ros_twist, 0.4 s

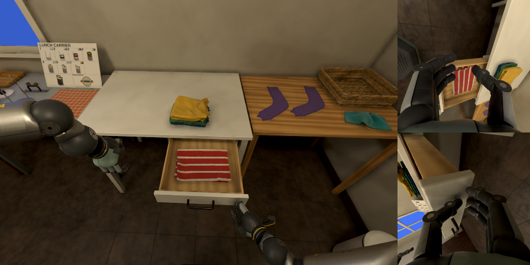R 413 -155 735, 76 33 -56, -52 -21 -83, 7, tips 0 -12 144, 23 12 146, 0 13 146, -23 13 147. L 489 298 979, 41 1 -91, 91 1 41, 32, tips 0 25 145, 23 -23 146, 0 -24 147, -23 -23 147. Base. Head 2 47. Camera 132 3 1509, 68 2 -73, 3 -100 0

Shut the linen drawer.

right_twist: {linear: {x: 0.097, y: 0.001, z: 0.000}, angular: {x: 0.01, y: -0.03, z: -0.08}}
right_gripper: {position: 0.013}
right_thumb: {thumb_x: 0.000, thumb_y: -0.006, thumb_z: 0.003}
right_index: {index_x: 0.000, index_y: 0.000, index_z: 0.000}
right_middle: {middle_x: 0.000, middle_y: 0.000, middle_z: 0.000}
right_ring: {ring_x: 0.000, ring_y: 0.000, ring_z: 0.000}
left_twist: {linear: {x: 0.000, y: 0.000, z: 0.000}, angular: {x: 0.00, y: 0.00, z: 0.00}}
left_gripper: {position: 0.032}
left_thumb: {thumb_x: 0.000, thumb_y: 0.000, thumb_z: 0.000}
left_index: {index_x: 0.000, index_y: 0.000, index_z: 0.000}
left_middle: {middle_x: 0.000, middle_y: 0.000, middle_z: 0.000}
left_ring: {ring_x: 0.000, ring_y: 0.000, ring_z: 0.000}
cmd_vel: {linear: {x: 0.000, y: 0.000}, angular: {z: 0.000}}
head: {pan: 0.00, tilt: 0.00}
